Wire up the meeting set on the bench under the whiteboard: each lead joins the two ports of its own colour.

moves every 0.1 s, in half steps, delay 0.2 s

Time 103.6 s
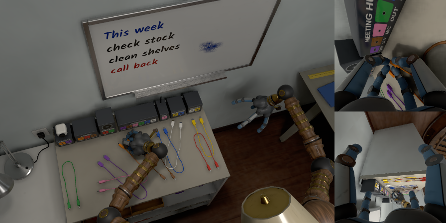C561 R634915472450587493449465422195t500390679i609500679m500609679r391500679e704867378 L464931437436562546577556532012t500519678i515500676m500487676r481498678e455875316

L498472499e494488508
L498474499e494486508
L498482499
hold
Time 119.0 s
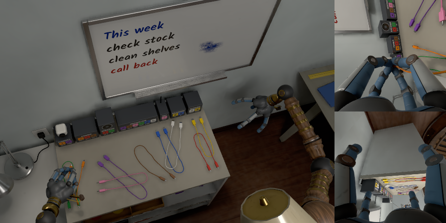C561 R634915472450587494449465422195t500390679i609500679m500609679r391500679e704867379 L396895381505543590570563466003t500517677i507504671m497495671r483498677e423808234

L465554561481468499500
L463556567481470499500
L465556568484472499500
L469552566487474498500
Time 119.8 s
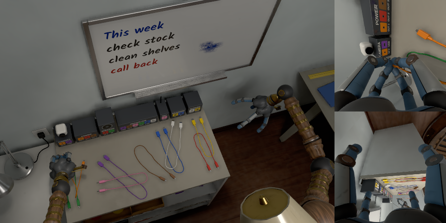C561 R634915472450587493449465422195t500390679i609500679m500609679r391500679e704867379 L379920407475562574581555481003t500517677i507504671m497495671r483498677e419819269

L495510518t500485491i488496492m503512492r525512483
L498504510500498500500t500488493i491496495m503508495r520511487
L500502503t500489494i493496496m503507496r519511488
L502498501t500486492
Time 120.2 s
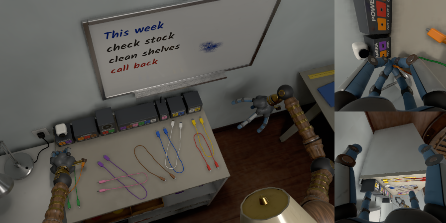C561 R634915472450587493449465422195t500390679i609500679m500609679r391500679e704867378 L378924411473563573582555482003t500517677i507504672m497495671r483498677e420821276

Li492496495
Lt500492495i499496499m503500500r512509493
Lt500491495i496496498m503503499r515509492
Li498496498m503502499r513509492
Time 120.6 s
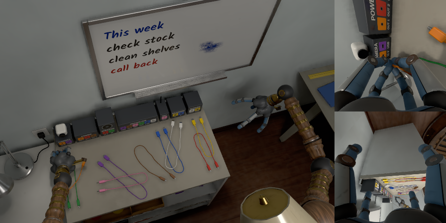C561 R634915472450587493449465422195t500390679i609500679m500609679r391500679e704867378 L378924411473563573582555483003t500518677i508504672m497494672r482498677e420821276

Lt500492496i498497499m503502499r512509493
hold
L503496500m502502499
hold
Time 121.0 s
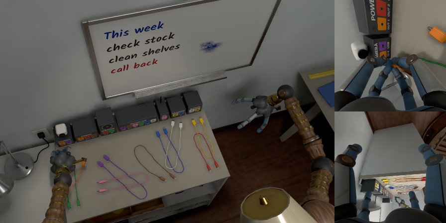C561 R634915472450587493449465422195t500390679i609500679m500609679r391500679e704867378 L378924411473563573582555483005t500518678i510503673m498493673r482498677e420821276

hold
L504498498
hold
hold
L502498501
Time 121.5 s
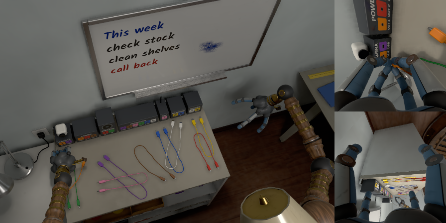C561 R634915472450587493449465422195t500390679i609500679m500609679r391500679e704867378 L378924412473563573582555483006t500518678i510503673m498493673r482498677e420821276

L498498513502500501500
L493500527
L494500530503500502500
L494498525
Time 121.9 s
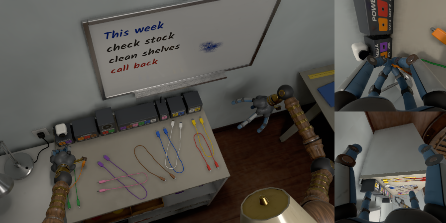C561 R634915472450587494449465422195t500390679i609500679m500609679r391500679e704867378 L377924415473563573582555483006t500518678i510503673m498493673r482498677e420822279

L496498517t500491494i495497497m502504497r513509492
L496496512t500491495i497497498m502502498r512509493
L498498506
L499498504t500492496
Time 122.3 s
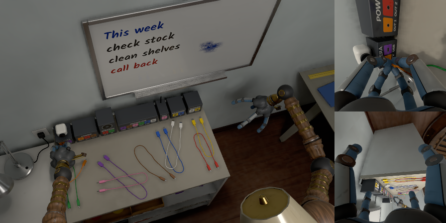C561 R634915472450587493449465422195t500390679i609500679m500609679r391500679e704867378 L376924420473562574581556484005t500518677i510503673m498493673r482498677e421823283

L499498504
L502498504
L500498503
L500498503
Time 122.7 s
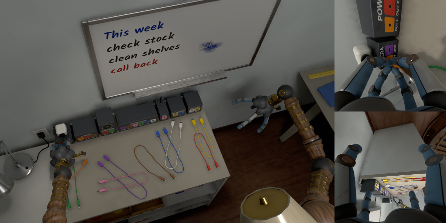C561 R634915472450587493449465422195t500390679i609500679m500609679r391500679e704867378 L375924421472562574581556484006t500518678i510502673m498492673r482498677e421823285

L500498503t500490495i495498498m502504498r513509493
Lt500489494i492498496m502507496r515509491
Lt500487493i489498494m502510494r518509489
Lt500485491i487497491m502513492r521509487
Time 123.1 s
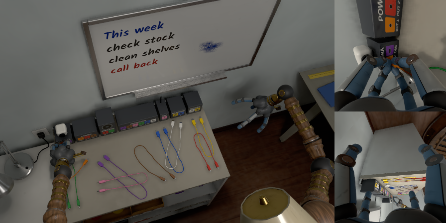C561 R634915472450587493449465422195t500390679i609500679m500609679r391500679e704867378 L375924421472562574581556484006t500518677i510503673m498492673r482498677e421823286

Lt500483490i485497490m502515490r524509485
Lt500481488i484497488m503516488r526510483
Li484496488r527510482
Lt500482489
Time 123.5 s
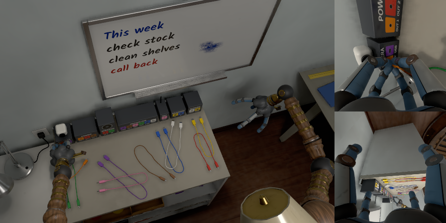C561 R634915472450587493449465422195t500390679i609500679m500609679r391500679e704867378 L375924421472562574581556484003t500517677i508504672m497495671r483498677e421823286

Lt500487492i490496493m503510493r521510487
L500498503t500484490i486496490m503513490r524510484
Lt500480488i483496488m503516488r527510482
L499498504t500479487i482496487m503518487r529510480
L500500507t500480487
L499500509t500481488
L499500509
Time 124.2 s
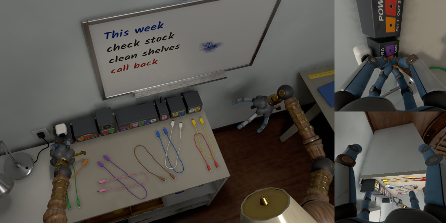C561 R634915472450587493449465422195t500390679i609500679m500609679r391500679e704867378 L375924422472562574581556484002t500517677i507504672m497495671r483498677e422823286

L498502510
hold
L500500507
hold
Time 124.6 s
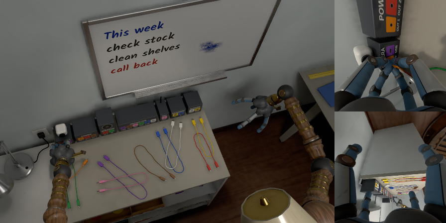C561 R634915472450587493449465422195t500390679i609500679m500609679r391500679e704867379 L375924423472562574581556483002t500517677i507504672m497495671r483498677e422823288

hold
hold
hold
hold
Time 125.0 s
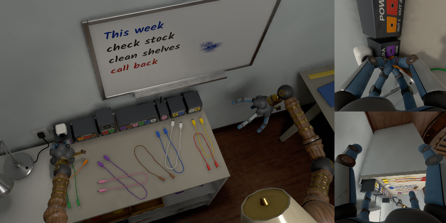C561 R634915472450587493449465422195t500390679i609500679m500609679r391500679e704867379 L375924423472562574581556483002t500517677i507504672m497495671r483498677e422823288

hold
L500502507
hold
L499502509
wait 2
L499500504t500485491i487496491m503513491r524511484
L502498501t500489494i492497494m503508494r517504490
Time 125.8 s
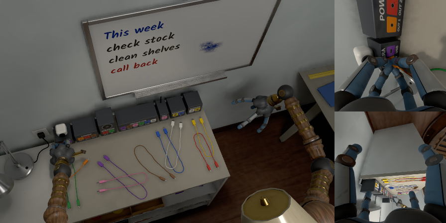C561 R634915472450587493449465422195t500390679i609500679m500609679r391500679e704867379 L375924423472562573581556483002t500517677i507504672m497495671r482498677e422823288

L501498498t500496498i497499498m501503498r506503497
L503496500t500501500i500500499m500499500r500501500
L502494501i501500500r499501500e504492512
L503492500t500502500i501500500m500499500r499501500
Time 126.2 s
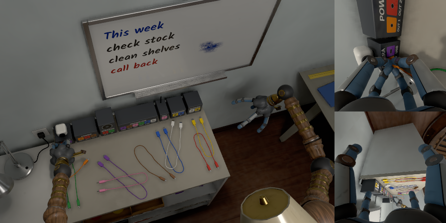C561 R634915472450587493449465422195t500390679i609500679m500609679r391500679e704867378 L375924423472562574581556484006t500519677i509504672m496493672r480497678e422823287

L503488495t500502499i502500500m500498500r499501499
L504482491t500505500i507499501m501492501r497501499
L505472486t500505501i511497504m502487504r494502500
L508466481501502498500i511497505m503487505r495502501
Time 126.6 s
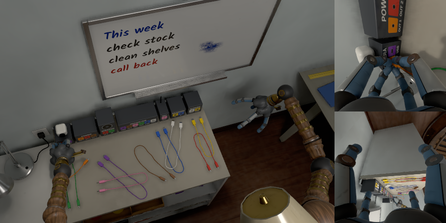C561 R634915472450587493449465422195t500390679i609500679m500609679r391500679e704867378 L375922422472562574581556484011t500521677i511504672m497491672r478498677e421820287

L514468473501510498500t500503501i510497504m502488505
L521472466500520500500i507498503m502492504
L527478465500528500500i505499502m501494502r499500501
L528486463500532500500t500501500
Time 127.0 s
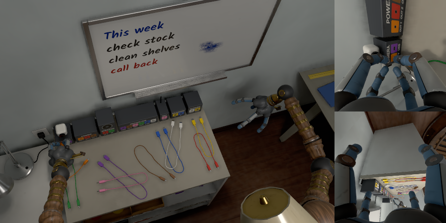C561 R634915472450587493449465422195t500390679i609500679m500609679r391500679e704867378 L379915416480561576579556476031t500526678i525500678m500475678r474500678e420812281

L530494465500534500500i502500501
L528496466500534500500
L530498467500534500500
L529500469500536500500
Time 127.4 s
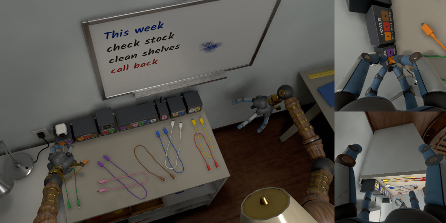C561 R634915472450587493449465422195t500390679i609500679m500609679r391500679e704867378 L385914409497561579572556459034t500527678i527500679m500473678r473500679e420804279

L528504471498536499500e503500517
L529506472498534499500e500514510
L529508472500534500500e500522503
L531510473500534500500e498534506
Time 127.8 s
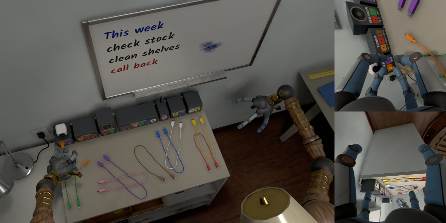C561 R634915472450587493449465422195t500390679i609500679m500609679r391500679e704867378 L393915402520561576557556440034t500527678i527500679m500473678r473500679e420803280

L530514475500534500500e500538507
Re497496505 L530520477500532500500e501546513
L526526487500526500500e504548512
L521526495498516499500e502550514
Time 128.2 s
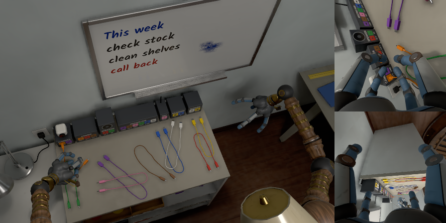C561 R634915472450587493449465422195t500390679i609500679m500609679r391500679e704867378 L400919397538561569540556428034t500527678i527500679m500473678r473500679e420810279

L511516498498508499500e503534510
L507506497500504500500e501522508
Le501514506
hold
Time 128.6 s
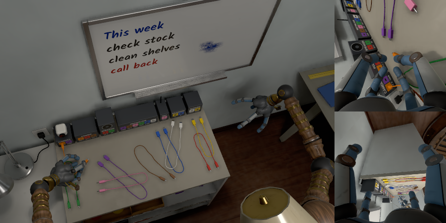C561 R634915472450587493449465422195t500390679i609500679m500609679r391500679e704867378 L402923396542562566536556425034t500527678i527500679m500473678r473500679e420817280

hold
hold
hold
L511510515500504500500e505528521
L521524529500506500500e509546533
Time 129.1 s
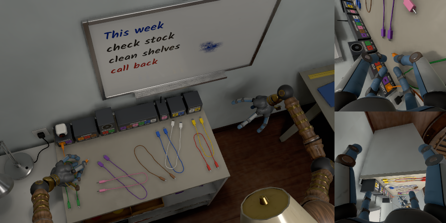C561 R634915472450587493449465422195t500390679i609500679m500609679r391500679e704867378 L402923397543562566536556425034t500527678i527500679m500473678r473500679e420817279

L523530530500506500500e511546532
L516526523502504501500e510538531
L512522511e507526525
L504516501
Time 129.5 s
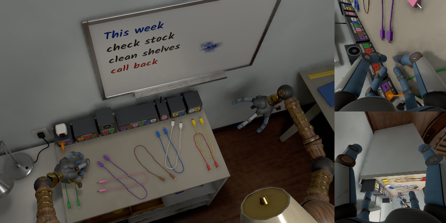C561 R634915472450587493449465422195t500390679i609500679m500609679r391500679e704867378 L406930403546561564532556424034t500527678i527500679m500473678r473499679e422826285

L504508498
L503502500t500498500i497500500m500502500r503501500
Lt500493501i495500500m500507501r504501500
L501502498t500497501i495500500m500509501r504501501
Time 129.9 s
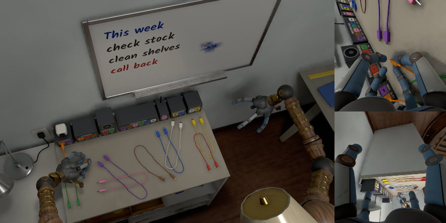C561 R634915472450587494449465422195t500390679i609500679m500609679r391500679e704867378 L406931403545561565532556424032t500525678i526500679m500474678r475499679e422828286

L501502498t500496500i494500500m500505500r505501500
Lt500496500i495500500m500504499r505501500
L503500500t500498499i496500498m500504498r503501498
L503500500t500495497i493500495m500509495r508501495
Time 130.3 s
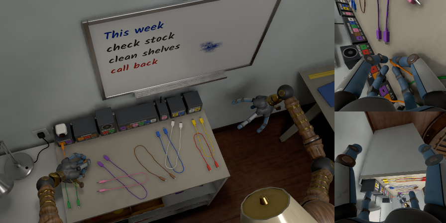C561 R634915472450587493449465422195t500390679i609500679m500609679r391500679e704867378 L406932403545561565532556424019t500520679i520500679m500481679r479498679e422828286

Lm500508496
Lt500497499i497500499m500504498r505503498
L501492498r503504499
L501484498t500497499
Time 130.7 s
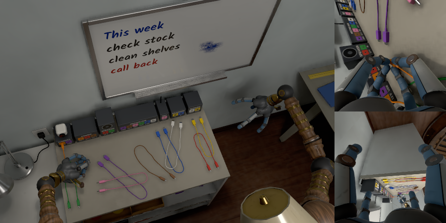C561 R634915472450587493449465422195t500390679i609500679m500609679r391500679e704867378 L406932403545561565533556424011t500519678i514500675m500488675r481497677e422829286

L501476498
L501472498
L501472498
L501474498
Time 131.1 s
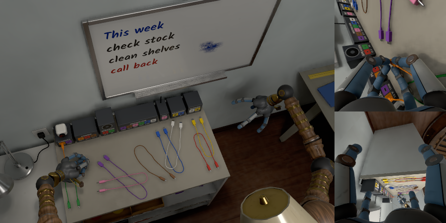C561 R634915472450587493449465422195t500390679i609500679m500609679r391500679e704867378 L406927403545561565533556424011t500519678i514500676m500488675r481498678e422825285

L501482498
L501490498
hold
hold
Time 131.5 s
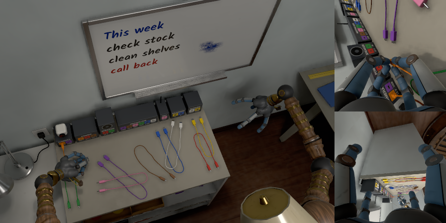C561 R634915472450587493449465422195t500390679i609500679m500609679r391500679e704867378 L406925403545561565532556424011t500519678i514500676m500488675r481498678e421822284

hold
L502490504500484500500t500494496i496500497m500504498r508504496
L502484511500468500500t500491495i493500495m500507496r511504494
L502484511500464500500t500490495i491500495m500509495r513504493
L504490512500464500500t500489494i490499494m501510494r516506491
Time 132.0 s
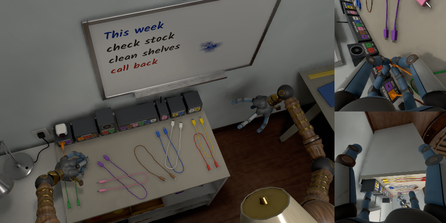C561 R634915472450587493449465422195t500390679i609500679m500609679r391500679e704867378 L406923405537561569542556428008t500518677i512501674m499490674r481497677e420819280

L501494516499462502500t500488493i489498493m501511493r518507489
L501496516497462500500t500487492i487498491m502513491r521507487
L504498515500464500500t500485490i485498489m502516489r524507485
L503498517500464500500t500483489i482497487m502518487r526508483
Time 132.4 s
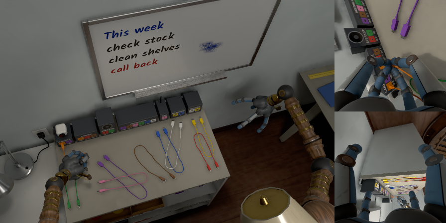C561 R634915472450587493449465422195t500390679i609500679m500609679r391500679e704867378 L405922409516562576560555442003t500516677i509503673m498493673r482496677e419814276

L501498516500462500500i483497488
L502498518499462502500
L502500518499462502500
L502500518500464500500
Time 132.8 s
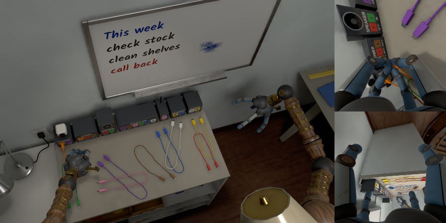C561 R634915472450587493449465422195t500390679i609500679m500609679r391500679e704867378 L404922412497563578573555459002t500516676i508503672m497494672r483496677e419813276

L502504518500468500500
L500506517500474500500t500485491i487497491m503514490r523509486e506514541
L500504514500482500500t500488493i491497494m503510493r519509489e505508531
L500500510499490502500t500489494i492497495m503509494r517510490
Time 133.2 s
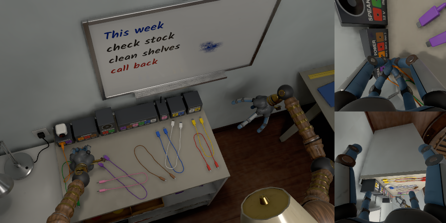C561 R634915472450587493449465422195t500390679i609500679m500609679r391500679e704867378 L404924417475563573582554481002t500516676i508503672m497494672r483496677e420816281

L500500503499494502500
hold
hold
hold
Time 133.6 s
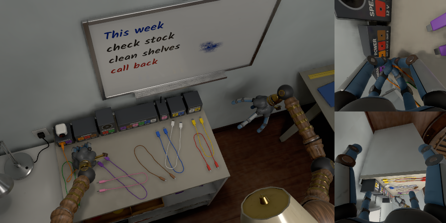C561 R634915472450587493449465422195t500390679i609500679m500609679r391500679e704867378 L403924418471564572582555485003t500516677i509503672m497494672r482496677e420817283

L497500515503496500500
L492500529504494501500
L493502531503494502500
L493500527503496502500
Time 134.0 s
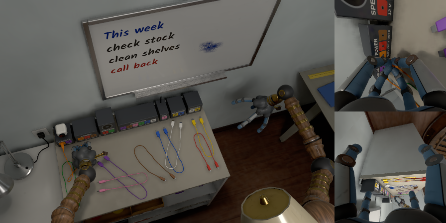C561 R634915472450587493449465422195t500390679i609500679m500609679r391500679e704867378 L402925423469562572583555488003t500516677i509503672m497494672r482496677e421820285

L496498519
L498496510502498501500
L498496506t500488493r518511490
L499498504e504496522
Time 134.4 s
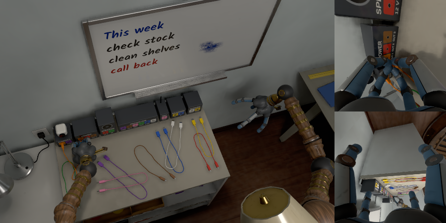C561 R634915472450587493449465422195t500390679i609500679m500609679r391500679e704867378 L401925427467561572582556490003t500516677i509503672m497494672r482496677e422822289

L499498504e504494522
L499498504e504500512
L498498503e504504512
Lt500486492i490497494m503510494r519511488e503502510
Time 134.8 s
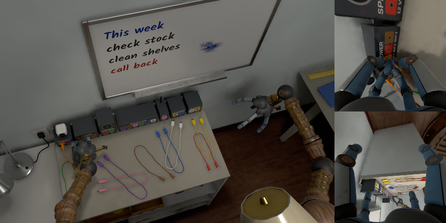C561 R634915472450587493449465422195t500390679i609500679m500609679r391500679e704867378 L400925428467561572582556490003t500516677i509503672m497494672r482497677e422822291

L500498503t500484490i487497491m503513491r522511485
Lt500482488i484497489m503516489r525510483
Lt500481488i483497488m503517488r526510482
Lt500482489
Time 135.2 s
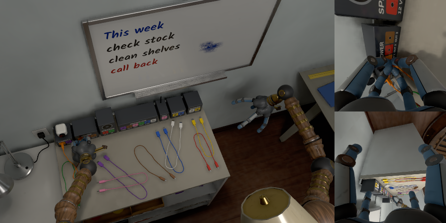C561 R634915472450587493449465422195t500390679i609500679m500609679r391500679e704867378 L400924428467561572582556490002t500516677i508503672m497494672r482497677e422822291

Lt500481488i483497488m503518487r527511482
L499500502i482497487m503519486r528510481
L499500504t500480487
L498500506
L498502506
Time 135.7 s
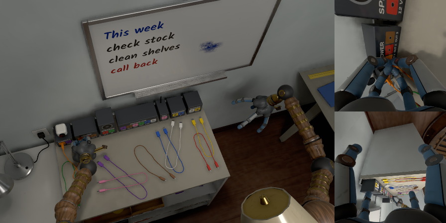C561 R634915472450587493449465422195t500390679i609500679m500609679r391500679e704867378 L400924428467561572582556490002t500516677i508504672m497494672r482497677e423822292

L497502508
L499502509
L499502509
L498502510m503517487r529511480
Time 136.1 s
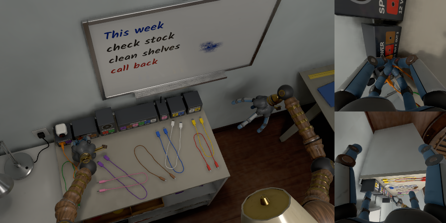C561 R634915472450587493449465422195t500390679i609500679m500609679r391500679e704867378 L400925429467561572582556490002t500516677i507503672m497494672r482497677e423822292

hold
Lm503519486
Lm503517488
hold
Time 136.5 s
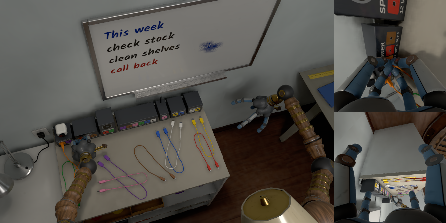C561 R634915472450587493449465422195t500390679i609500679m500609679r391500679e704867379 L400925430467561572582556490002t500516677i507503672m497494672r482497677e423822293

hold
L498502506
hold
L499502509m503519486
hold
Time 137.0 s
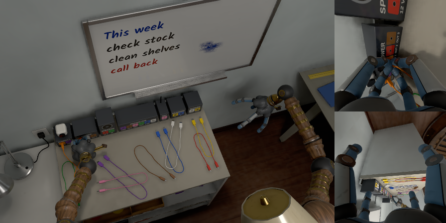C561 R634915472450587493449465422195t500390679i609500679m500609679r391500679e704867378 L400925430467561572582556490002t500516677i507503672m497494672r482497677e423822293

Lt500481488m503517488r529512481
hold
Lm503519486r529511480
hold
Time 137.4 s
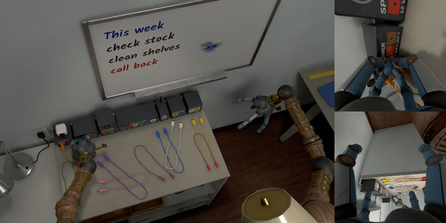C561 R634915472450587493449465422195t500390679i609500679m500609679r391500679e704867379 L400925430467561572582556490002t500516677i507503672m497494672r482497677e423822293

Lt500483489i485497489m503516489r526512483
L499502502t500486491i489497492m503512492r521512486
L501500498t500490494i492497495m502508495r515504491
L501498498t500496498i497499498m501503498r505503497
L501496498t500501500i500500499m500499500r500501500
Li501500500r500501500
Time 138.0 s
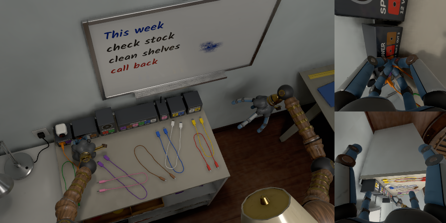C561 R634915472450587493449465422195t500390679i609500679m500609679r391500679e704867378 L400925430467561572582556490003t500517677i509504672m497494672r481496678e423822293

L501492496t500502500i501500500m500498500r499501500
L502488494t500502500i502500500m500498500r499501500
L504482491t500505500i506499501m501492501r496501499
L505474486t500507501i511498504m502487504r494502500
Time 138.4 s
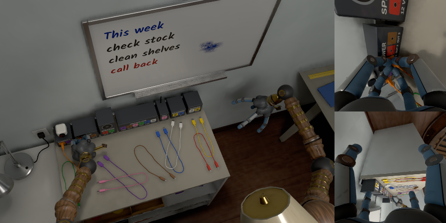C561 R634915472450587493449465422195t500390679i609500679m500609679r391500679e704867378 L400923429467561572582556490009t500520677i511504672m496491672r479497678e423821292

L507466480t500504501i510497505m502488505r496503501
L518464474500496500500t500507501i514498504m502485505r492502501e496468492
L530466465500492500500i511498503m502489503r495501501
L544474455500486500500m501491502
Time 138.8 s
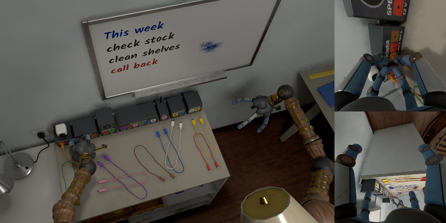C561 R634915472450587493449465422195t500390679i609500679m500609679r391500679e704867378 L403916424465561572582556492032t500528678i524501677m499476677r472499678e421815288

L558480448500480500500i504499501e495526462
L571488440500474500500e497542466
L579496433498470499500i502500500e501546484
L581502437500470500500e504546498
